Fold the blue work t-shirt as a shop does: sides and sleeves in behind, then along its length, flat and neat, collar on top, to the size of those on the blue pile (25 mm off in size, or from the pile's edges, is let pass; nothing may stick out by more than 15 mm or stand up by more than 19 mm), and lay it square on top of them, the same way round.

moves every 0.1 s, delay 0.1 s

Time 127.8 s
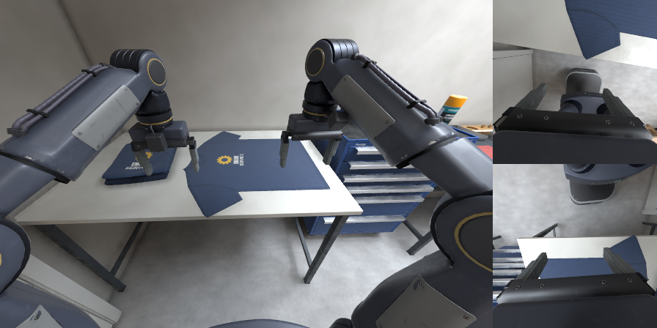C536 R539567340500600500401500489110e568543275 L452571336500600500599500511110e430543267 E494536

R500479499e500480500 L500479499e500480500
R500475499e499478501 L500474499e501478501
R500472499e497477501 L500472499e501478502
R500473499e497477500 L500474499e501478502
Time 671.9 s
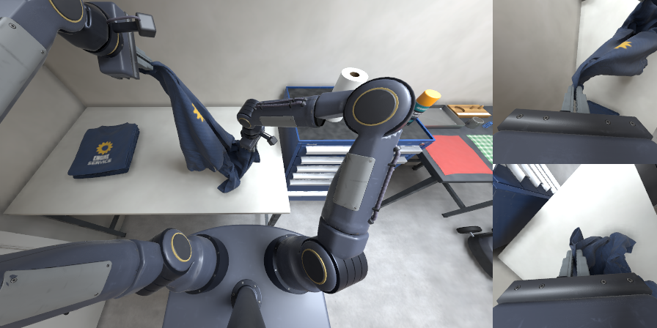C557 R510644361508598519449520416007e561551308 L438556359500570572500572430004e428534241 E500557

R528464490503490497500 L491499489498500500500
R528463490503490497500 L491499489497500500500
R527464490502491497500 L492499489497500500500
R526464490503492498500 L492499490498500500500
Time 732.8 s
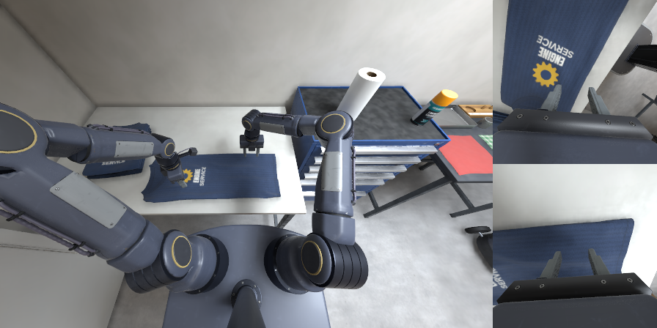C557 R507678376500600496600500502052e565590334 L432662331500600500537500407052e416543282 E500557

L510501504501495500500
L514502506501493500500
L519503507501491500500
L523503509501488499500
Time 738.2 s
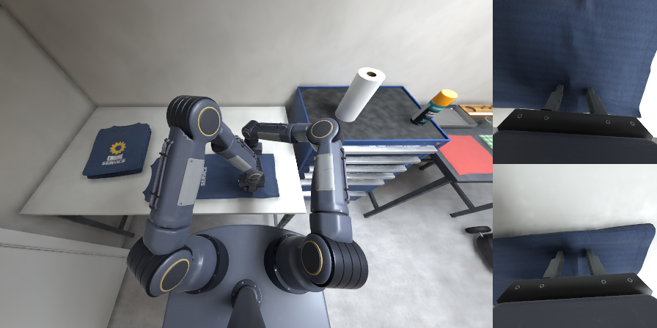C557 R506693377500600497600500501044e562599337 L506693334500600507600500501045e472565319 E500557

R500503499500500500493 L499503499500500500493
hold
R500503498500500500494 L499503499500500500494
hold
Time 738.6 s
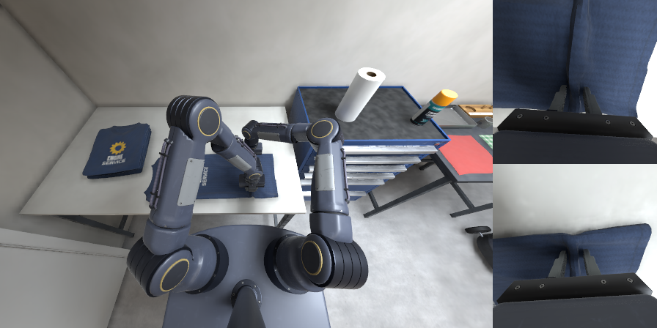C557 R506693377500600497600500501032e562599337 L506693334500600507600500501032e472565319 E500557

R501503498499500500493 L499503499500500500493
hold
R500503499500500500492 L499503499500500500492
hold
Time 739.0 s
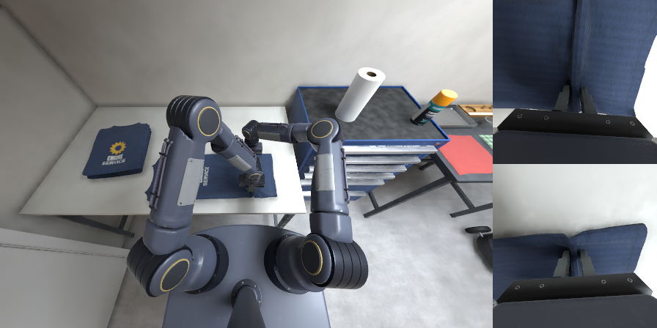C557 R506693377500600497600500501020e562599337 L506693334500600507600500501021e472565319 E500557

R500503498500500499493 L499503499500500500493
R500503498500500500493 L499503499500500500493
hold
R501503498499500500500
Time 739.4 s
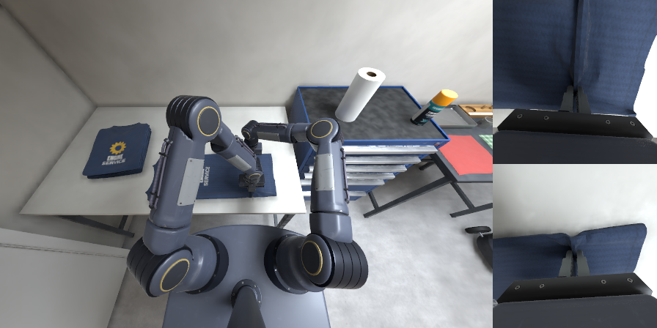C557 R506693377500600497600500501008e562598337 L506693334500600507600500501007e472565319 E500557

hold
hold
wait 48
R500499499 L499499498
R498495499 L497495498
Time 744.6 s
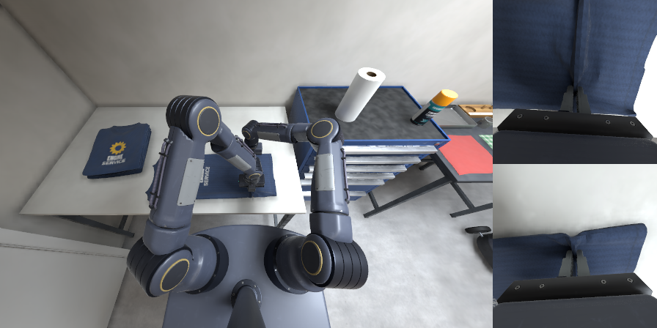C557 R506693377500600497600500501008e562599337 L506693334500600507600500501007e472565319 E500557

R497491499500500499500 L496491499
R495486498 L495486499
R494484498 L494484499500500499500
R492482499500500499500e497495499 L492482499
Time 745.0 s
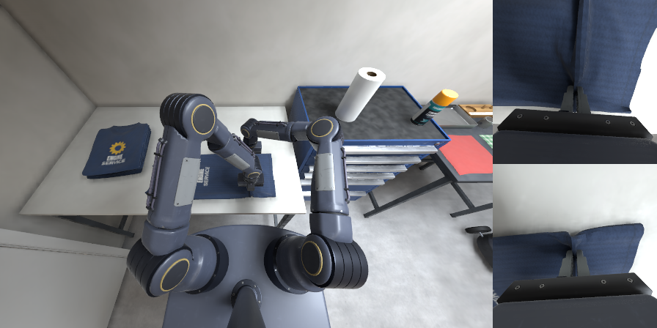C557 R505690376501600496600499501007e561596336 L505689334500600507600500501006e469562317 E500557

R491481499 L491481499500500499500
R489479499500500499500 L490480499
R489479499500500499500 L489480499500500499500
R487478499500500499500 L487479499
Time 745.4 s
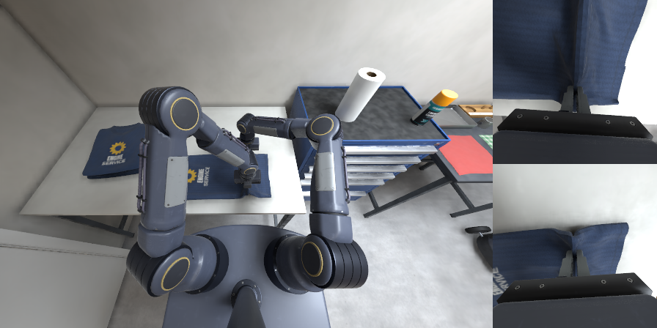C557 R501682376502600496600498501007e559594335 L501682334501600507600499501006e462557314 E500557

R485478499500500499500 L485478499500500499500e472489491
R484478499500500499500 L484479499500500499500
R483479500500500498500 L483479499500500498500
R483480499 L483480499
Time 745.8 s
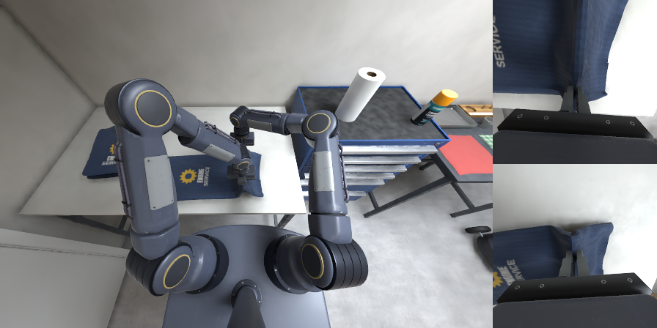C557 R495673376503600496600497501007e554590335 L495673334503600507600497501006e452551310 E500557

R483481499 L483480499500500499500
R483481499500500499500 L483481499500500499500
R483482499 L483482499
R484484499500500499500 L483484499
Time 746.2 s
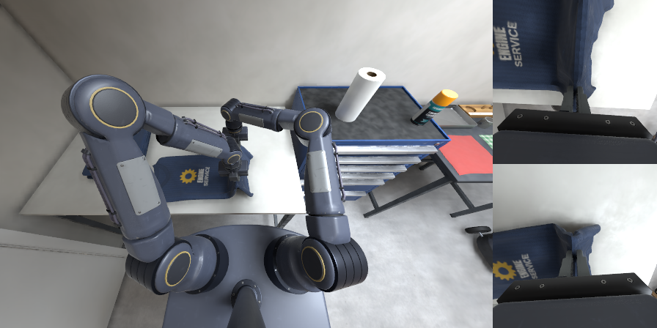C557 R488665376505600496600495501007e547587334 L489665334505600507600495501006e441547303 E500557

R485485499 L485486499
R485486499 L486487499500500499500
R487488499501500499500 L488489499
R489490499 L489490499
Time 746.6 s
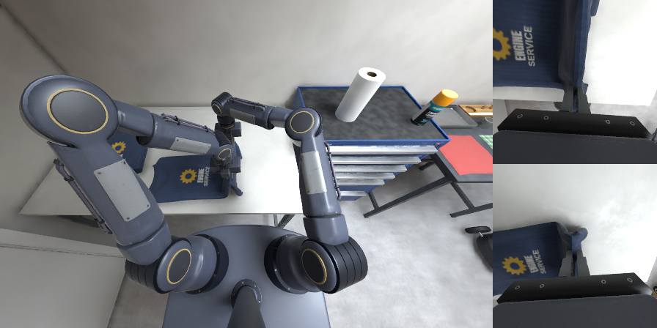C557 R482659376506600496600494501007e541586333 L482659334506600507600494501006e434544297 E500557

R491492499 L491492499
R493494499500500500500 L493494499
R496496499 L496496499
hold
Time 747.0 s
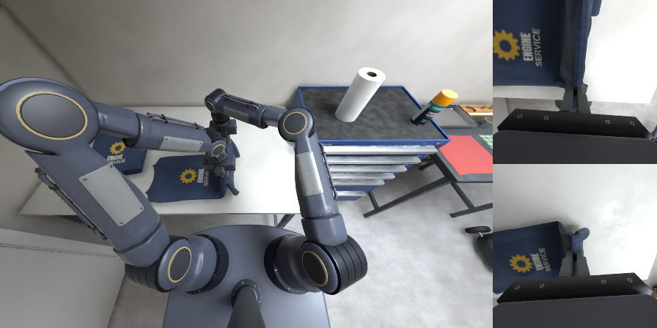C557 R477656376507600497600493501007e536586332 L478656334507600507600493501006e431543293 E500557

hold
hold
hold
hold
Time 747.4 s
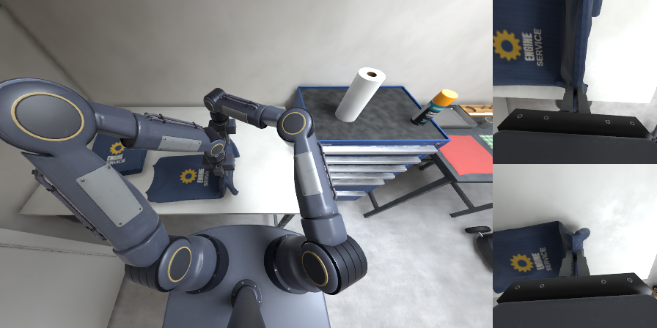C557 R477655376507600497600493501007e535586332 L477655334507600507600493501006e430542293 E500557

hold
hold
hold
hold
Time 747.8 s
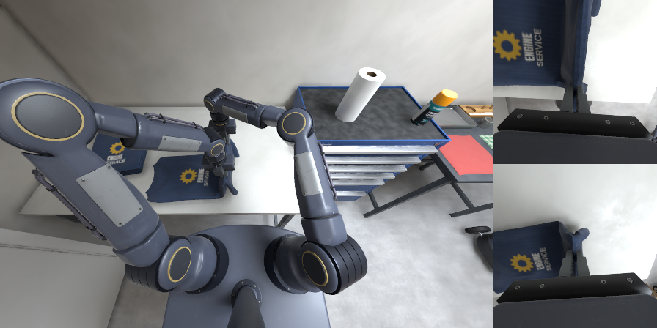C557 R477655376507600497600493501007e536586332 L477655334507600507600493501006e430542293 E500557

hold
hold
hold
hold
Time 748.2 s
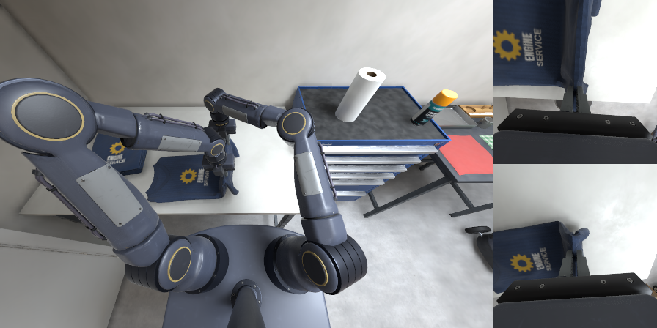C557 R477655376507600497600493501007e536586332 L477655334507600507600493501006e430542293 E500557

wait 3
R503499499500500502500 L503499500500500502500
R505499499500500505500 L505499500500500504500
R508499499500500507500 L508499499500500507500
R509499499500500509500 L509499499500500509500
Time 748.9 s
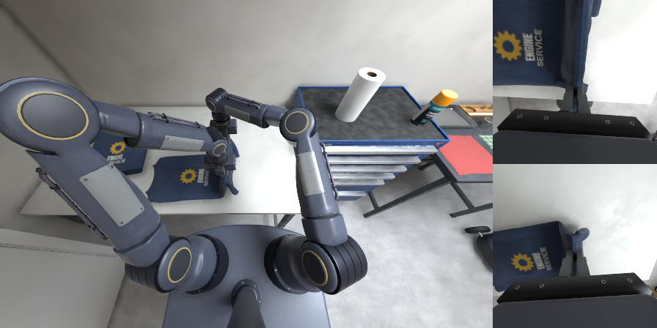C557 R478655376504600497600496501007e539585332 L478655334504600507600496501006e432543294 E500557

R511499499500500511500 L510499499500500511500
R512499499500500512500e536502502 L511499499501500512500
R513498499500500513500 L513499498501500513500
R514498499500500514500 L514499499500500514500
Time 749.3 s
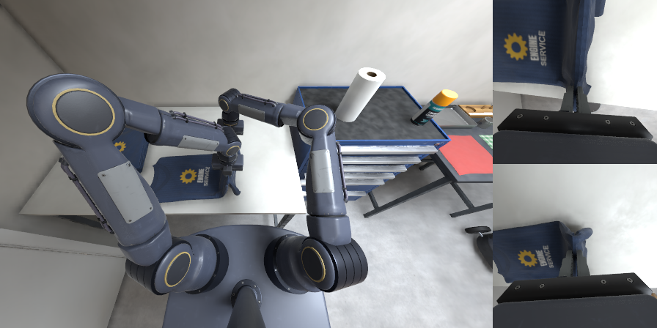C557 R482655376490599496599510501007e551584333 L482655334489599507599511501006e441543298 E500557

R514499499500500514500 L514499499500500514500
R513500499500500514500 L513500499500500513500
R512500499500500513500 L512500499500500513500
R511501499499500512500 L511501499500500513500
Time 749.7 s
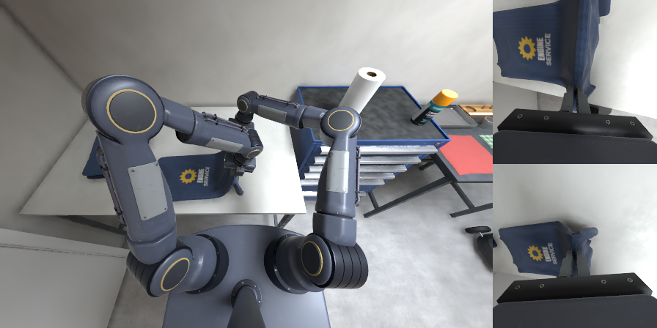C557 R487655376470595497595530501007e566586332 L487655334470595507595530501006e454546302 E500557

R510501499499500511500 L510501499500500511500
R509501499500500510500 L509501499500500509500e522511509
R507501499500500508500 L507501499500500508500
R505500499500500506500 L505501499500500506500
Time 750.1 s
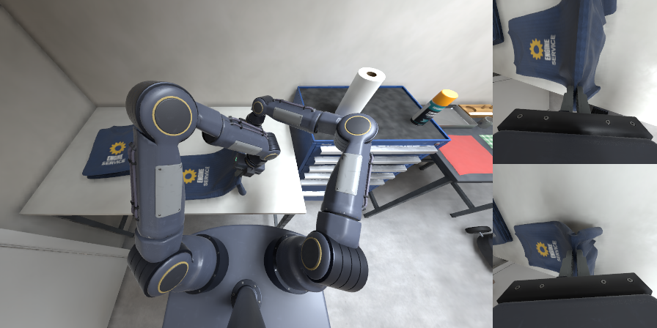C557 R491656376455589496589545501007e578590330 L492656334455589506589545501006e466550306 E500557

R502500498500500504500 L502500499500500504490
hold
hold
hold
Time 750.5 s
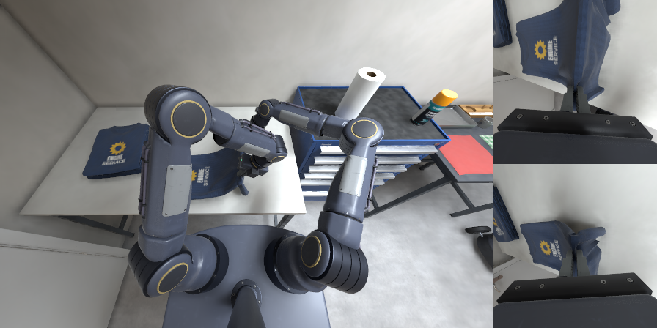C557 R493656376450586496586550501007e582592329 L493656334449586506586551501006e470552307 E500557

hold
hold
hold
hold
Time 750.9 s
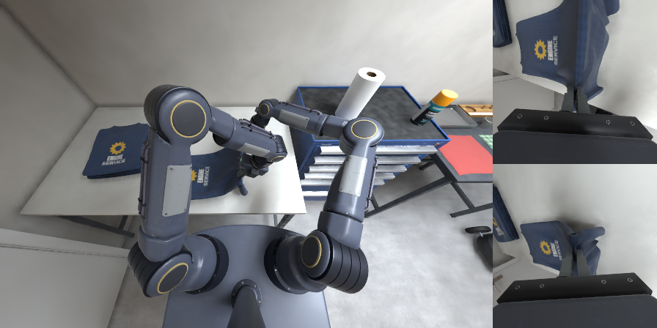C557 R493656376450586496586550501007e582592329 L493656334450586506586550501005e470552307 E500557

R499499499
R498499499
hold
hold
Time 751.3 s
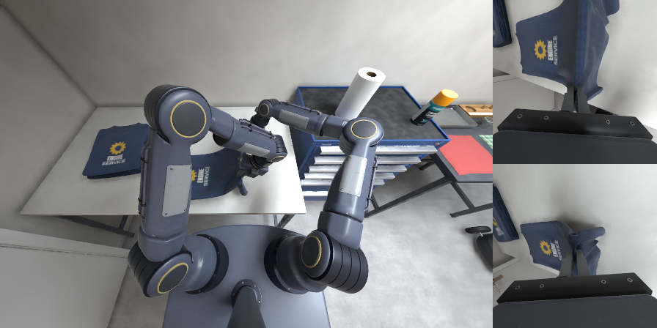C557 R492656376450586496586550501007e582592329 L493656334450586506586550501005e470552307 E500557

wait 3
R500499499500500498500 L499500499500500498500
R499499499500500495500 L499499499500500495500
R498499499501500493500 L498499498500500493500
R498499498501500491500 L498499499500500492500
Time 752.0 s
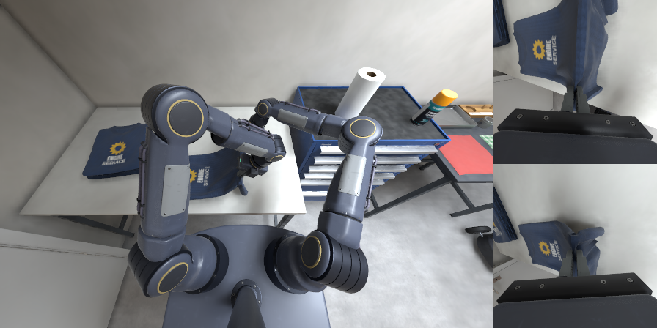C557 R492656376452588496588548501007e580591330 L493656334452588506588548501005e468551307 E500557

R498499499500500490500 L498499499499500490500
R498498499500500489500 L498499499499500489500
R497498499501500488500 L497499499500500488500
R497498499501500487500 L497498499500500487500
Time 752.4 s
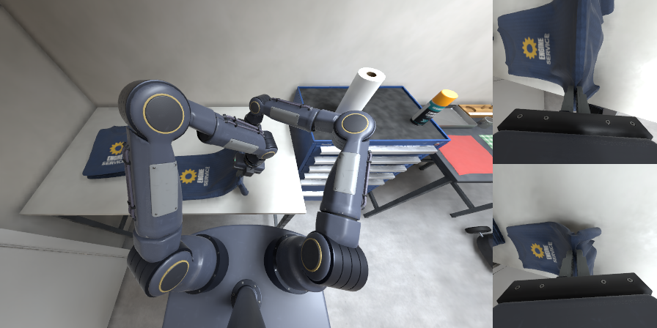C557 R492656376465594496594535501007e573587331 L492656334465593505594535501005e461549305 E500557

R497499499501500486500 L497498499499500486500
R498499499501500485500 L498499499499500485500
R498499499501500484500 L498499499500500484500
R498499499501500484500e467500503 L497499499500500484500
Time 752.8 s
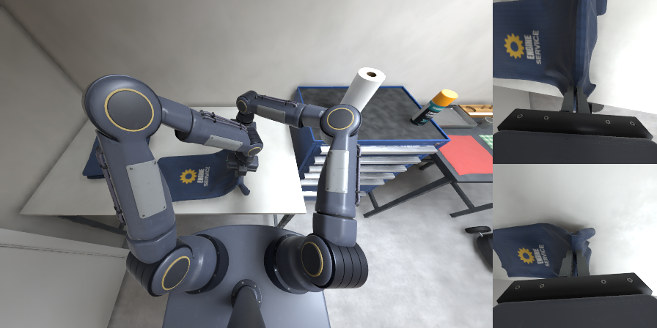C557 R491656376484599498599516502007e562582331 L492656334484599505599516501005e450546303 E500557

R497499499501500484500 L497499499499500484500
R497499499501500484500 L498499499499500484500
R497498499501500484500 L498499499499500484500
R498498498501500485500 L498499499499500484500
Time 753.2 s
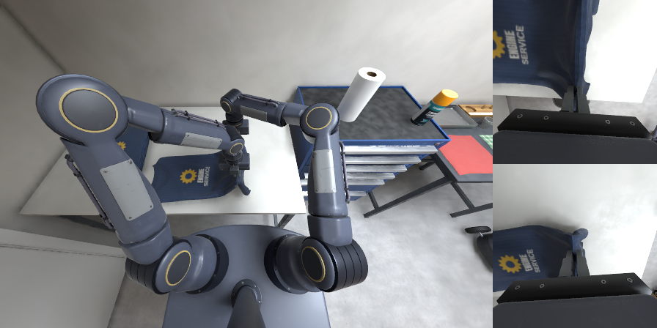C557 R490655376507600499600493502007e548582332 L491655334507600504600493501005e437545299 E500557

R499499499501500486500 L498499499499500485500
R499499499501500486500 L498498499500500486500
R499499499501500487500 L499499499500500487500
R498499498500500488500 L499499499500500488500
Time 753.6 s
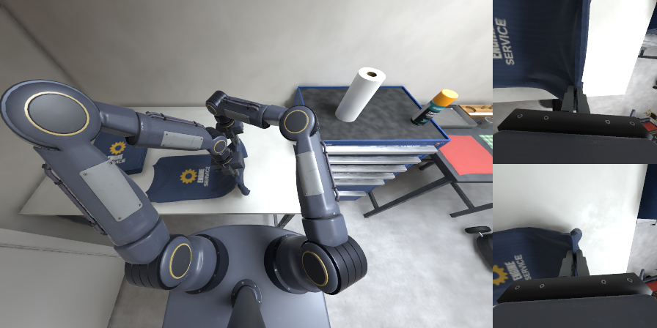C557 R489655376528596500596472501007e535583331 L490655334528596503596472501005e426546297 E500557

R499499499500500489500 L499499499499500489500
R499499499501500491500 L500499499499500491500
R500499499501500493500 L500499499500500493500
R501499499500500494500 L500499499500500494500
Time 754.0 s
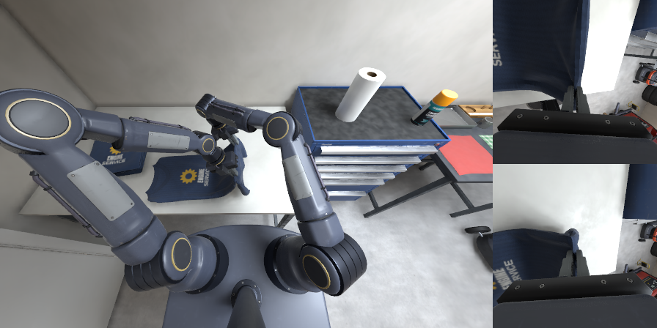C557 R488655376542591500591458501006e525587329 L489655334542591502591458501005e418550297 E500557

hold
hold
R501499499501500500500
hold
